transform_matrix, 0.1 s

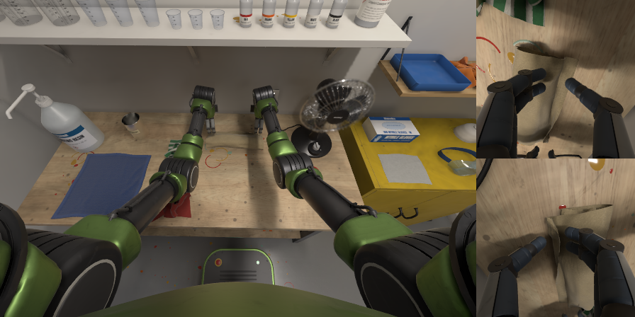R 739 -103 955, -16 1 -99, -98 7 16, 26, tips 0 -22 145, 12 21 146, -12 21 147. L 733 136 962, -16 -2 -99, 98 8 -16, 27, tips 0 22 146, 12 -21 147, -12 -21 147. Base. Head 0 58. Camera 105 0 1677, 53 0 -85, 0 -100 0
right matrix: -0.073 -0.985 -0.157 0.739 -0.997 0.073 0.011 -0.103 0.000 0.158 -0.987 0.955; gripper: 0.026; thumb: 0.000 -0.022 0.145; index: 0.012 0.021 0.146; middle: -0.012 0.021 0.147
left matrix: -0.082 0.984 -0.156 0.733 0.997 0.080 -0.017 0.136 -0.005 -0.157 -0.988 0.962; gripper: 0.027; thumb: 0.000 0.022 0.146; index: 0.012 -0.021 0.147; middle: -0.012 -0.021 0.147
base: 0.000 0.000 0.000
head: 0.001 1.013

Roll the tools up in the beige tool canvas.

right matrix: -0.074 -0.985 -0.154 0.738 -0.997 0.073 0.007 -0.102 0.004 0.154 -0.988 0.956; gripper: 0.030; thumb: 0.000 -0.026 0.145; index: 0.012 0.025 0.146; middle: -0.012 0.025 0.147
left matrix: -0.082 0.984 -0.156 0.732 0.997 0.080 -0.017 0.136 -0.005 -0.157 -0.988 0.962; gripper: 0.030; thumb: 0.000 0.026 0.146; index: 0.012 -0.025 0.147; middle: -0.012 -0.025 0.147
